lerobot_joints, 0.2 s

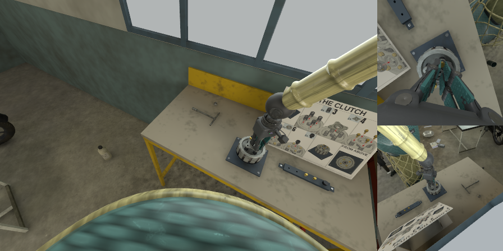R joints 140 23 13 131 -69 -28 38, 552 -224 132, 1 0 -100, -41 91 0, 9. Torso joints 735. Base. Camera 126 11 728, 63 10 -77, 15 -99 0
{"j1.pos": 140.3, "j2.pos": 22.6, "j3.pos": 13.0, "j4.pos": 130.7, "j5.pos": -68.7, "j6.pos": -27.7, "j7.pos": 37.8, "grip.pos": 8, "t1.pos": 735.1, "forward.pos": 0.0, "left.pos": 0.0, "turn_left.pos": 0.0}

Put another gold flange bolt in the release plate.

{"j1.pos": 140.7, "j2.pos": 21.4, "j3.pos": 12.2, "j4.pos": 130.4, "j5.pos": -65.6, "j6.pos": -27.0, "j7.pos": 44.6, "grip.pos": 6, "t1.pos": 734.4, "forward.pos": 0.1, "left.pos": 0.0, "turn_left.pos": 0.0}
